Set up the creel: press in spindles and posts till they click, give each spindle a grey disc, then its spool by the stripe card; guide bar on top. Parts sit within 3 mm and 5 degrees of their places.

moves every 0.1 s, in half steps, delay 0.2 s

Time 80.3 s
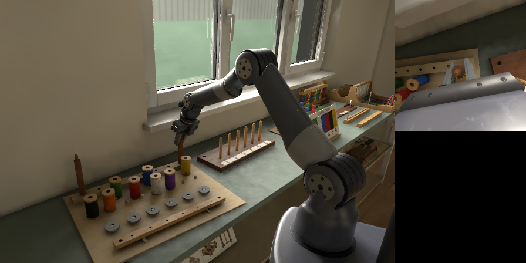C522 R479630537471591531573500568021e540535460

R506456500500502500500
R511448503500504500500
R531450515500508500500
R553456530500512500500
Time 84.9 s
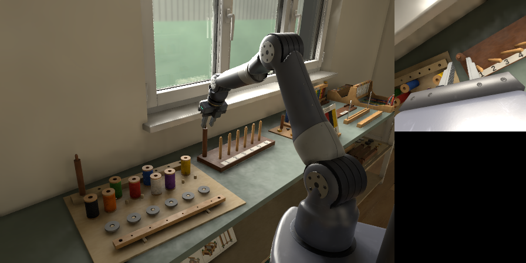C522 R511610544479590538587500550031e557521453

R496430416504490502500
R483442409504488502500
R473452404503488503509
R462466404503488503500
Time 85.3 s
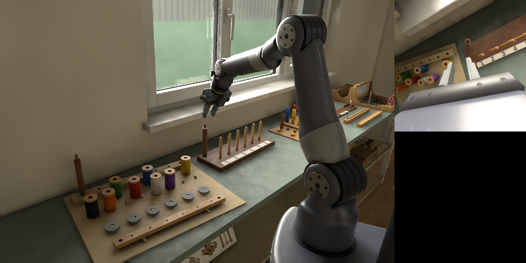C522 R509594526474588539582499557031e563510435

R451476404503488503500
R442488409503486503500
R433496414503486503500
R423504421503486503500
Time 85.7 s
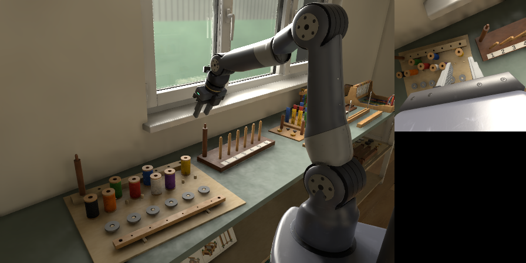C522 R498588506469587539577499564040e566505422

R415508427504484504500
R411512435503484506500
R407514442503486506500
R404518447504486504500
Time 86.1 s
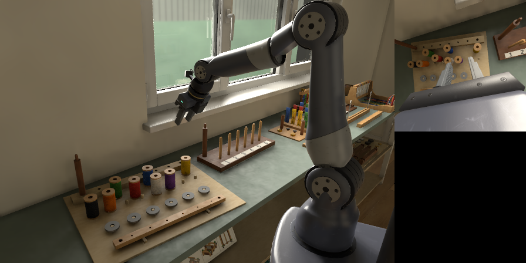C522 R480590490462585537569499572040e562505419

R401522453504484504500
R399524460503486506500
R399526466503486506500
R398526470503486506500
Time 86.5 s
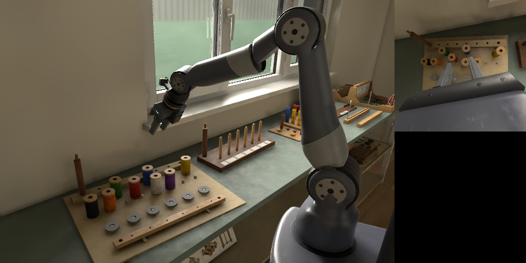C522 R458595479456582535561499579040e550509421

R395528475503486506500
R394530481503486506500
R397530484503488506500
R398532491503488506500
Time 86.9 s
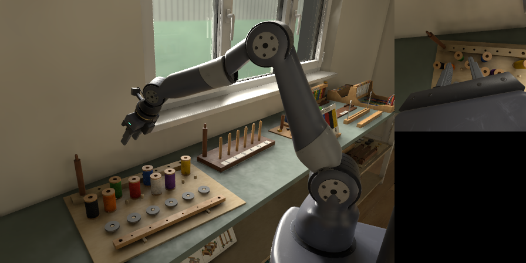C522 R435601474450580532553499585040e535518424

R397536495503488506500
R400538501501490504500
R404542503501492504500
R416546510501492504500
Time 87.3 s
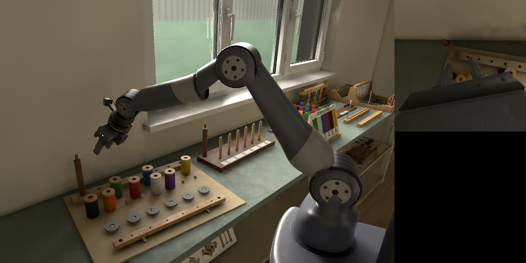C522 R412609472445578529546499589040e518532427

R432546512501494504500
R454540513
R477530511501498501500
R493514507
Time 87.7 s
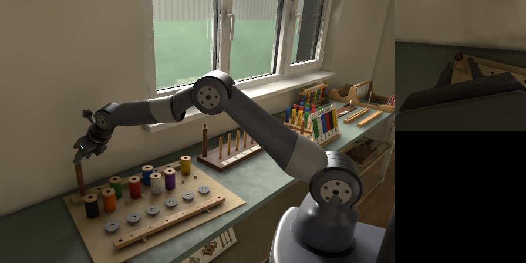C522 R396620474442577527542499591040e506549430

hold
hold
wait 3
R503498503
hold
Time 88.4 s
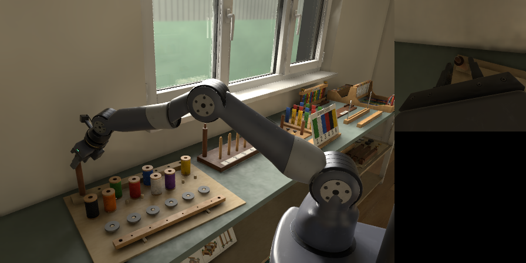C522 R395622475442577527542499591040e505551431

hold
hold
R494514503
R486530508
R483538511
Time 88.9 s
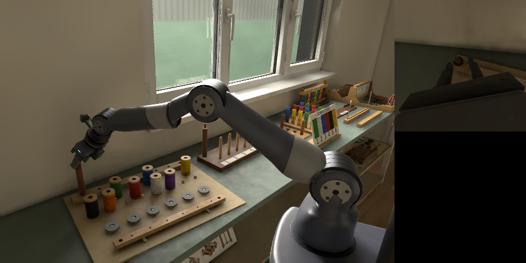C522 R395622475442577527542499591040e505553431

R484528509500500500460
R491518505
R499506501
hold
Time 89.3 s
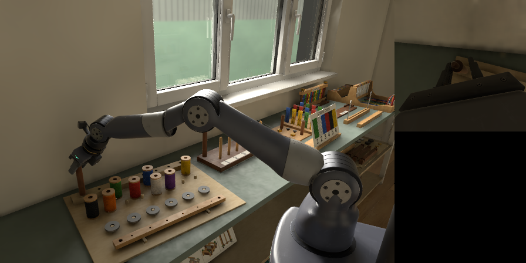C522 R391629477442577527542499591031e501561433

hold
hold
R501496501
R501484501
R504470502
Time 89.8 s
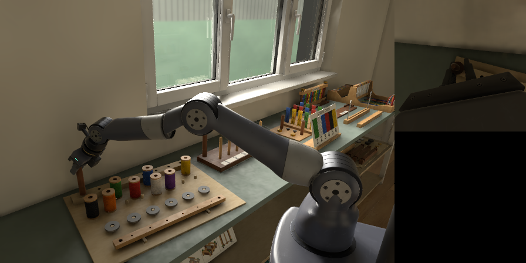C522 R391630477442577527542499591021e501561433

R506452503500502503500
R514442509
R533434524500504500500
R553432538501508499500
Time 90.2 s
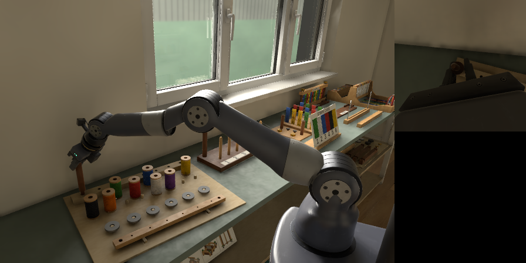C522 R392623478442576528542500591021e504556432

R569436550500510500500
R577442556500510500500
R583450562499512499500
R584456563499514499500
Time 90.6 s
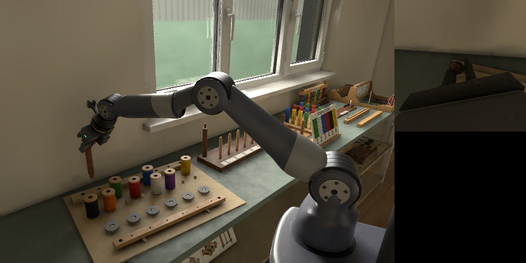C522 R404609487443576531548500588021e513541435

R586460565500514500500
R587462564500514500500
R589466565500516500500
R589470565501516499500
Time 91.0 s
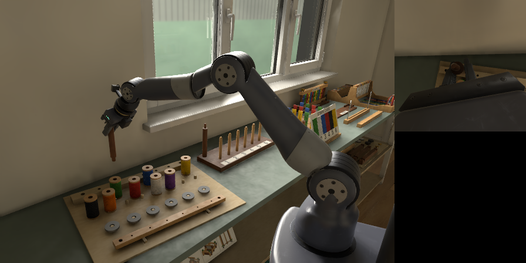C522 R422599501447576536556500583021e525531438

R589472565501516499500
R590474567500516500500
R591478568500518500500
R590480567500518500500
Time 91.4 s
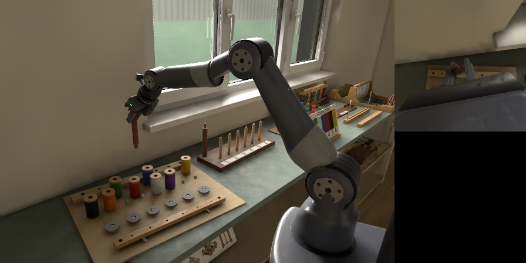C522 R441593515452577543565499576021e535524440

R591480568500518500500
R593484567500518500500
R593486567500520500500
R591488565500520500500
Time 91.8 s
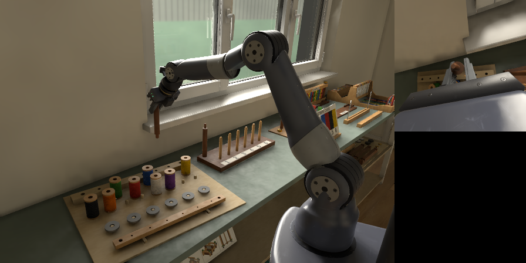C522 R461589530458576548575500566021e544520443

R593490567501518499500
R591494568501518499500
R591496568500518500500
R593498567500518500500
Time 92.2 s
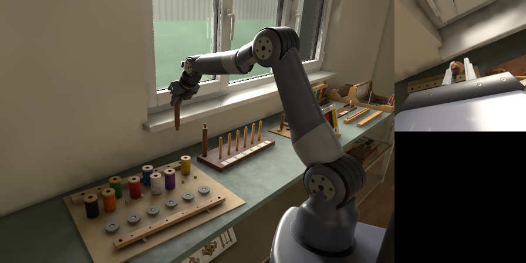C522 R481587545465576554583499555021e550519447

R594500568500518500500
R591502565500518500500
R591506565501518499500
R593508567501518499500
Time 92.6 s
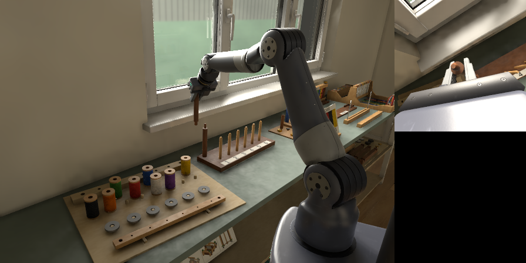C522 R501587559472577558590500543021e556521453

R591512565500518500500
R590516564500516500500
R587520564500514500500
R587524564500514500500
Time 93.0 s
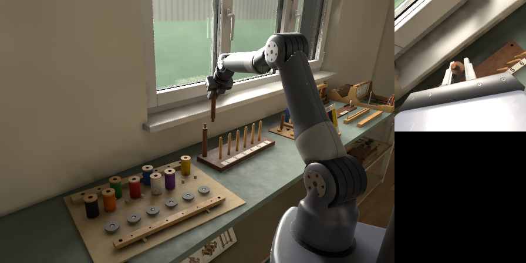C522 R522590574481577561595500531021e561526462

R587532564501514499500
R584538561501514499500
R580548556501514501500
R576558552501512501500
